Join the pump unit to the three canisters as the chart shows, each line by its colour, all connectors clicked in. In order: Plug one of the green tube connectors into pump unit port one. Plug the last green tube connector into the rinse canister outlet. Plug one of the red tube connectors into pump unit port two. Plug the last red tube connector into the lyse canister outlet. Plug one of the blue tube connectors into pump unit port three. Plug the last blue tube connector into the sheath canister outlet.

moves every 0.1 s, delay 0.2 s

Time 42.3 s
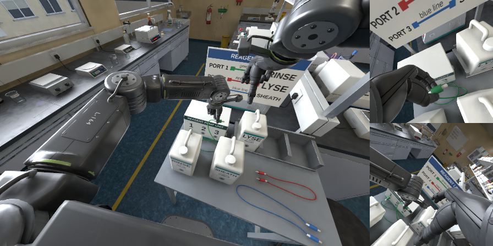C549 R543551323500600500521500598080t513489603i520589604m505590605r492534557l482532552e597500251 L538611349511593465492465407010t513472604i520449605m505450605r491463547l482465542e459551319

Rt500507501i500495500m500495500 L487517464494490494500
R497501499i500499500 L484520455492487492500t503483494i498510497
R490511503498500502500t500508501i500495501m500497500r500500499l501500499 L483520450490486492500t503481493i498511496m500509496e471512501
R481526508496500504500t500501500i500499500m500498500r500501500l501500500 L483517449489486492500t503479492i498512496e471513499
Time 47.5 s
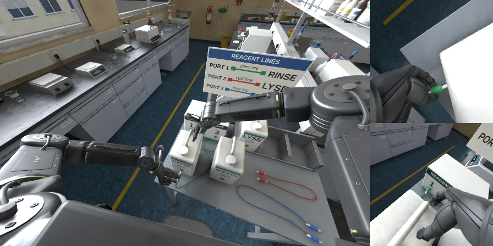C549 R511626338469591472518534592065t513500604i520579606m505579605r492534556l482533550e577541292 L490657297591536478539409511009t513471604i521449606m505450605r491463547l482465542e396582292

L502502503t502484495i498510497m500508497
L503500503
L503500504
L502500504t502483494
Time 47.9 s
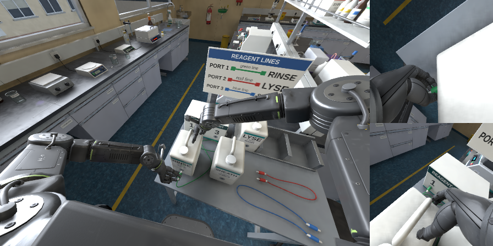C549 R511627336469591472518534592066t513500604i520579606m505579605r492534556l482533550e577541293 L490659299590536477539409512009t513472605i521450606m505450605r491463547l482465542e398583294

L502500504
Ri501499500 L502499504t502482493
Lt503483494i498509497
Ri501498500 Lt503481493i498510496m500510495
